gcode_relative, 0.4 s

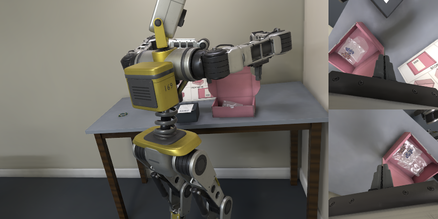R 553 -162 176, 1 3 -100, -95 31 0, 2. L 465 85 177, 3 -2 -100, 53 85 0, 2. Base. Camera -717 -679 571, 67 66 -35, 64 -75 -17

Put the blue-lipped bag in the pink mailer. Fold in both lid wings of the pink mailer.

T1 G91 G1 X-20.8 Y18.7 Z0.0 A-0.1 B0.1 C-39.9 S0.2
T2 G91 G1 X-4.8 Y-28.1 Z0.0 A-0.1 B0.1 C39.3 S0.2
